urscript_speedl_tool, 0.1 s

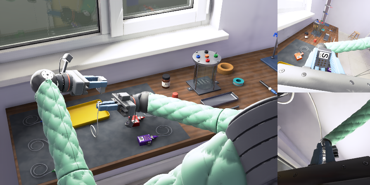R -142 794 1029, -82 -27 -50, 53 -7 -84, 10. L -137 695 1050, 82 30 48, 53 -9 -85, 34. Camera 951, 0 58 82, 100 0 0

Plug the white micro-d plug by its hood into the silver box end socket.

speedl(in_tool([-0.057, 0.002, -0.001, 0.00, 0.00, 0.00]), a=5) # right
rq_move(255) # right
speedl(in_tool([0.000, 0.000, -0.001, 0.00, 0.00, 0.00]), a=5) # left
rq_move(255) # left
